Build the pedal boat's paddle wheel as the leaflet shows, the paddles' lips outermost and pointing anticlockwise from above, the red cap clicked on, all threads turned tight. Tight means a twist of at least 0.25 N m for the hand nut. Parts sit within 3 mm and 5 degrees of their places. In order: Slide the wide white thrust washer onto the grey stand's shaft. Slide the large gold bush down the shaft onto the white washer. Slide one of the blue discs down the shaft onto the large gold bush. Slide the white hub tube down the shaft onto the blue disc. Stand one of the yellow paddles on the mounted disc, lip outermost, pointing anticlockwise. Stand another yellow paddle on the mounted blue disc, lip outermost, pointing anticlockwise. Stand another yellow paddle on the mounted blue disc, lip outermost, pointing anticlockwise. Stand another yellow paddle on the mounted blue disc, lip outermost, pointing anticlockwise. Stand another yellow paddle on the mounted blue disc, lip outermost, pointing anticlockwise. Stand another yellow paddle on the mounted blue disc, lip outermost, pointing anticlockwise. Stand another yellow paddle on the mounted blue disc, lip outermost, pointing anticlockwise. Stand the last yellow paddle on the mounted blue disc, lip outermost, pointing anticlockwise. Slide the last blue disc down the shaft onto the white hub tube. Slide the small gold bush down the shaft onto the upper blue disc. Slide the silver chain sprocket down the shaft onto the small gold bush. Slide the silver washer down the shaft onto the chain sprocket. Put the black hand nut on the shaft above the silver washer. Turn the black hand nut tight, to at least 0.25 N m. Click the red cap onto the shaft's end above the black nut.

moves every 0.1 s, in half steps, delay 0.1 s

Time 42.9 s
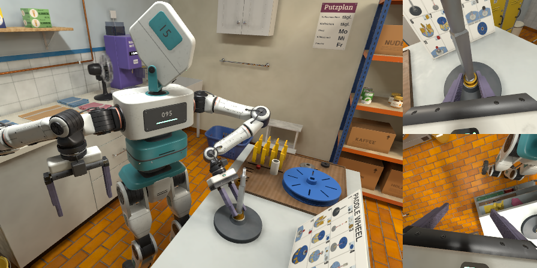C527 R418633386500600500580500560128e351591407 L546679430547564439420500440039e572604507

hold
hold
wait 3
L484486518
L470474536
L468472547
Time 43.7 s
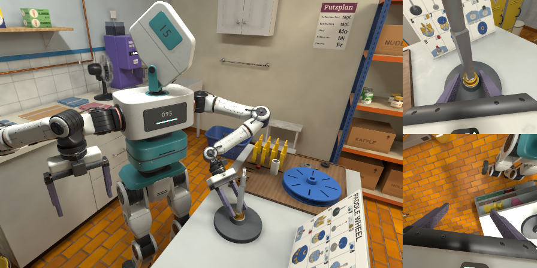C527 R418633386500600500580500560128e351591407 L545678432547564439420500440058e572603507

L474480548502496500500
L495498539502492502500
L522514529502488502506e506500513
L555518537504482501500
L579512550504474503500
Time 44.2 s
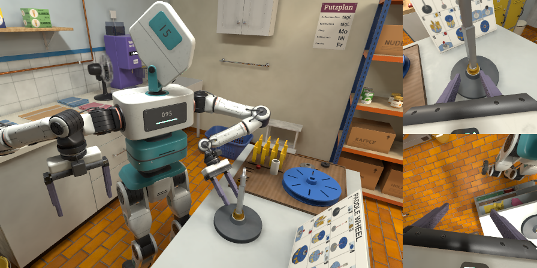C527 R418633386500600500580500560128e351591407 L542675443549565442424500436058e573604509

L595508564505468505500
L604502569505466505500
L608500572505464507500
L608498572505464507500
L608494568505464505500e500478589
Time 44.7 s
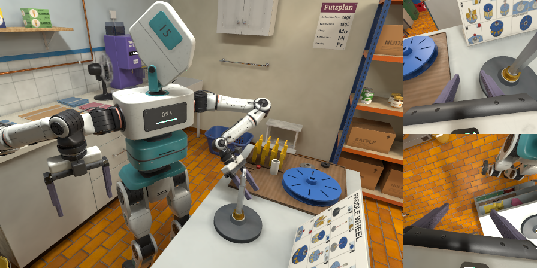C527 R418633386500600500580500560128e350591407 L567677459560570461445500416064e578600533

L610490566503464506500e494480579
L611486562503464508500e487484572
L610480556503464508500e487488558
L613472548503464508500e491486538
L612468540501464508500e494486519
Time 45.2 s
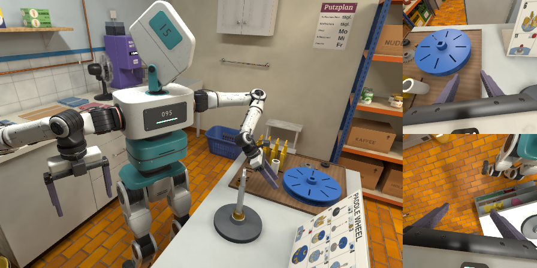C527 R418633386500600500580500560128e350591407 L597674477564575484476500403064e576595554

L613464533501464506500
L613464530501466506500
L613470528501466508500
L609480528499466506500
L590502524499476504500
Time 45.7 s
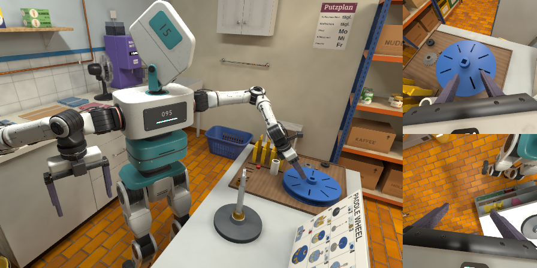C527 R418633386500600500580500560128e350591407 L629665486559581506510500400064e576592554

L567522519500486502500
L540528513
L519528506
L506520501
L502512500500500498500
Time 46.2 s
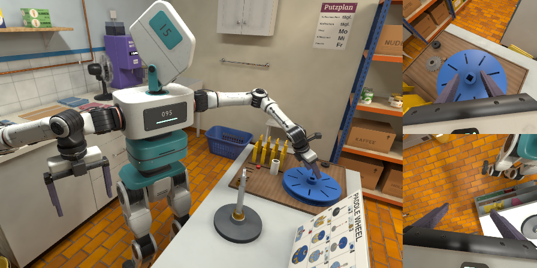C527 R418633386500600500580500560128e350591407 L645669491555582513522500403064e577594548

L500506500
hold
hold
L500500500
L502504500e499494496
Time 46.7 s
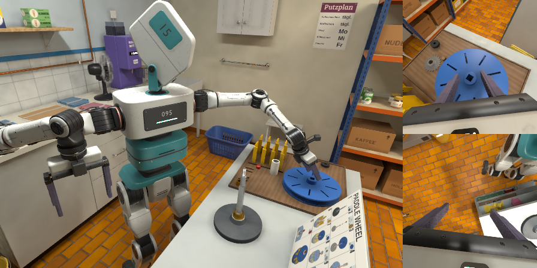C527 R418633386500600500580500560128e350591407 L645671491556582513523500403064e577594548

L504520503
L507536505
L507540505
L506532503500500500460
L504520503500500500460
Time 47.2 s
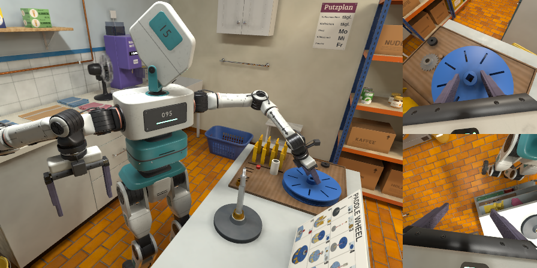C527 R418632386500600500580500560128e351591407 L646678492556582513523500403064e577595546

L502512502500500500460
L500506500500500500460
L500504500500500500490
L500504500500500500490
L500504500500500500490
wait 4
L500478500
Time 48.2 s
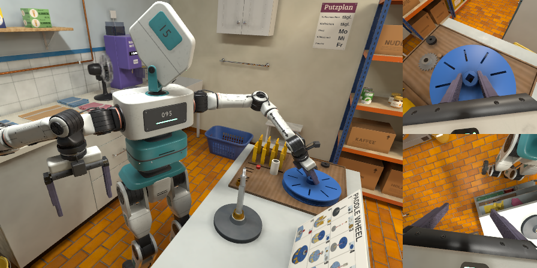C527 R418633386500600500580500560128e351591407 L647680492556582513523500403047e577596545

L498450498500502500500
L484424486498510500500
L462414475500520500500
L442412461500530498500
L431412453500538498500e489478540
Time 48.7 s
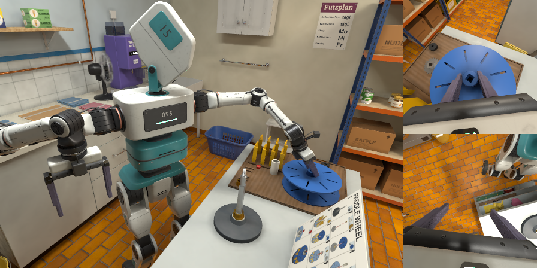C527 R418632386500600500580500560128e351591407 L641665489557582507512500401047e576593551

L424414447500542500500e490478532
L421416448500542500500e491480523
L418418446500540500500
L416420445500540500500
L414422443500542500500
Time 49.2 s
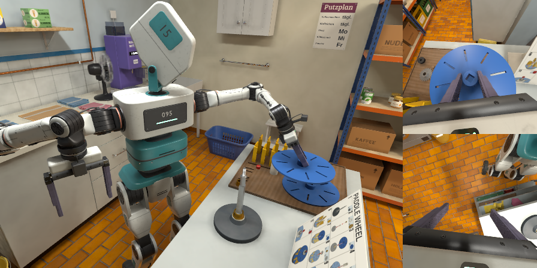C527 R418633386500600500580500560128e351591407 L620643475555582485474500404047e574588559

L412426443500542500500
L410428441498542500500
L405432440498542500500
L403434440500542498500e501466476
L401438440500542498500e500462470
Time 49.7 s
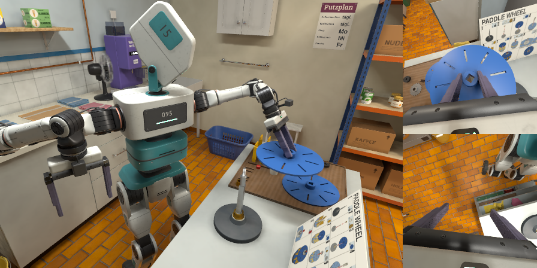C527 R418633386500600500580500560128e351591407 L596624459545582465439500421047e574583557

L399444439498542500500e500464466
L397452439498542500500e499468460
L395466437500542500500e500470452
L393478435500540500500e499472446
L393492435498540500500e496476442
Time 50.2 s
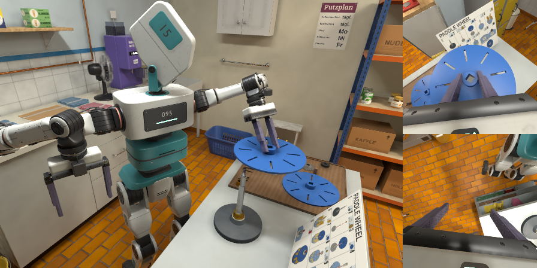C527 R418633386500600500580500560128e350591407 L568613443528582451413501451047e574574547

L397502439498538500500e497482446
L417510452498532500500e498492452
L439516466500522502500e499498464
L467520482498512502500e499502480
L489522493
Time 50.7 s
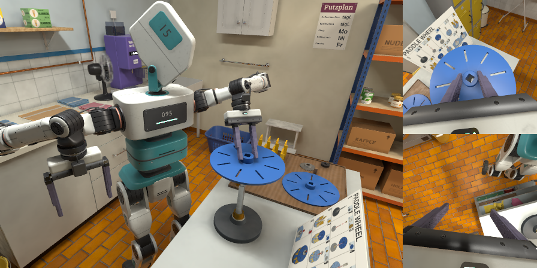C527 R418633386500600500580500560128e351591407 L545615430513582445403500477047e573570533

L498516500
L500508502
L500502500
L500500500
hold
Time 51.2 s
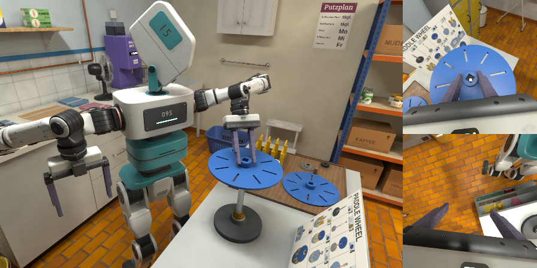C527 R418633386500600500580500560128e350591407 L545619429512582444402500478047e573571532

hold
L500518500
L502540500
L502558500
L500564500
L498560500
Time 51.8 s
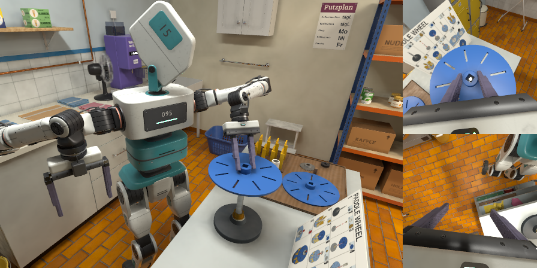C527 R418633386500600500580500560128e350591407 L545627429512582444402500478047e575574532

L500552500502500498500
L500536500e501508496
L500530500e502506500
L500536500e504512497
L500546500e503518492
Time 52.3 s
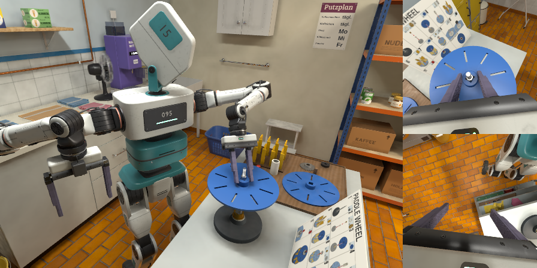C527 R418633386500600500580500560128e350591407 L545640429513582444402500478047e576579531

L500562500e505526491
L500574500e504532487
L500584500e504534483
L500578500
L500570500
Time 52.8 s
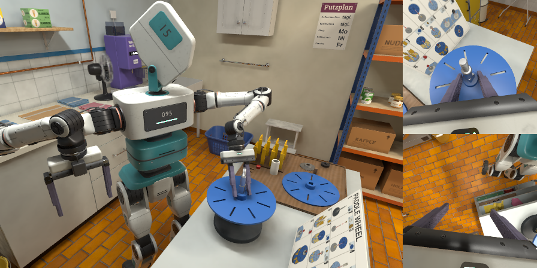C527 R418633386500600500580500560128e350591407 L545658429513581443402500478046e577587528

L500558500
L500540500
L500524500
L500516500
L500512500
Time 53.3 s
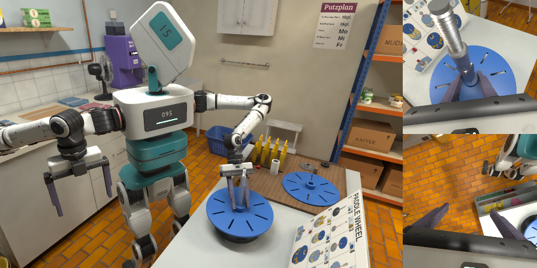C527 R418632386500600500580500560128e351591407 L545672429513582444402500479046e577594526

hold
hold
hold
L500502498502500500515
hold
hold
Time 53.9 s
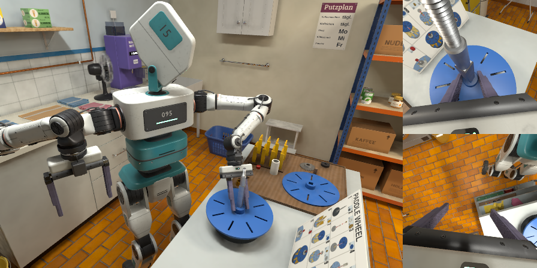C527 R418632386500600500580500560128e351591407 L545673429513582444402500479046e577595526

hold
hold
L500500502
hold
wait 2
L495488523
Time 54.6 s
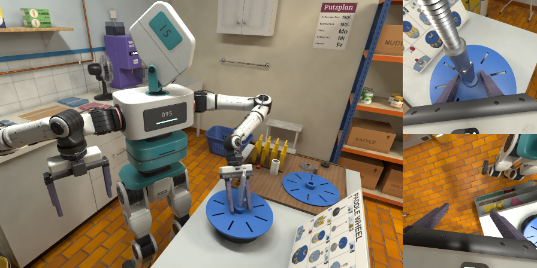C527 R418633386500600500580500560128e351591407 L545673429513582444402501478061e577595525

L492472547500498500500
L501458568500492500500
L517452581502480502500
L549454582506456503500
L579456580511434505500
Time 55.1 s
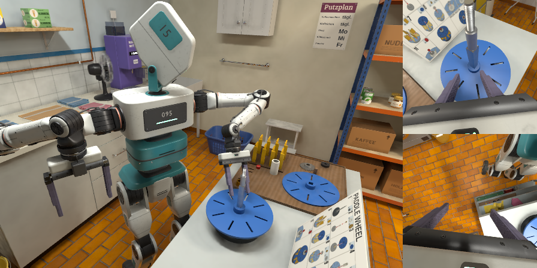C527 R418633386500600500580500560128e351591407 L547664445518583447405500467061e578592538

L592464587511422507500e493476537
L589470595511418509500
L584476604509418509500
L581480606509418509500
L579486609508418511500
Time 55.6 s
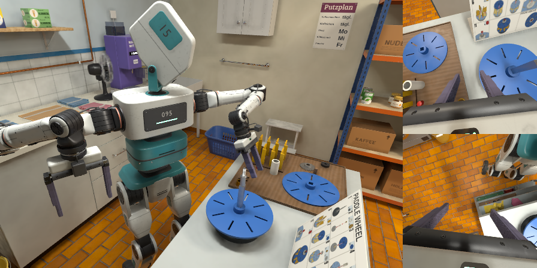C527 R418633386500600500580500560128e350591407 L570655470540589476451499413061e576588552

L577488607506418511500
L575494607504420512500
L575498607502420512500
L572504605500418512500
L568510604497420510500
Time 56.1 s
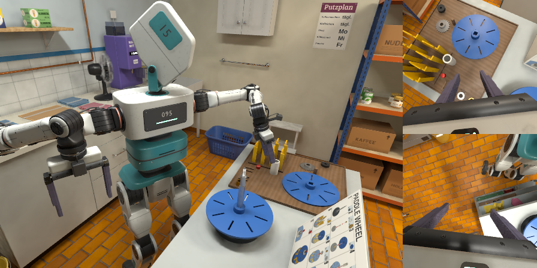C527 R418633386500600500580500560128e350591407 L590653499534594508524500403061e571592567

L567518598495422509500
L563528593495426509500
L550540570497444506500
L532546544498464502500
L517540522500484498500
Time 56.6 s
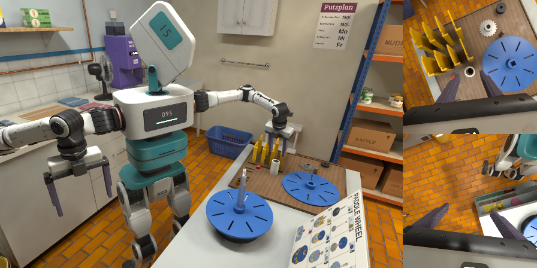C527 R418633386500600500580500560128e350591407 L606661522516597520577501436061e566596577

L507528509500496498500
L502518502
L500512500
hold
hold
